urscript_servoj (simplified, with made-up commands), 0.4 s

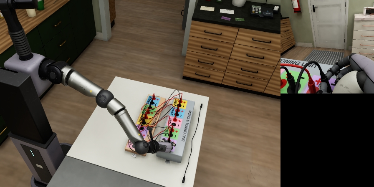R joints -19 80 61 33 -51 64 133, 57 -775 101, 79 -6 -61, -6 -100 2, 1, tips 15 29 90, 15 47 92, 5 38 52, -8 37 46. Torso joints 823. Base. Camera -705 -875 1185, 68 24 -69, 34 -94 1
servoj([-0.3327, 1.3973, 1.0634, 0.5817, -0.8897, 1.1089, 2.3233])
rq_move(250)
set_thumb([0.015, 0.029, 0.090])
set_index([0.015, 0.047, 0.092])
set_middle([0.005, 0.038, 0.052])
set_ring([-0.008, 0.037, 0.046])
set_torso([0.823])
set_base([0.000, 0.000, 0.0000])

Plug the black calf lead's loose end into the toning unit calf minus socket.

servoj([-0.3411, 1.3800, 1.0605, 0.5612, -0.8779, 1.1058, 2.3264])
rq_move(255)
set_thumb([0.017, 0.040, 0.084])
set_index([0.018, 0.036, 0.085])
set_ring([-0.008, 0.037, 0.047])
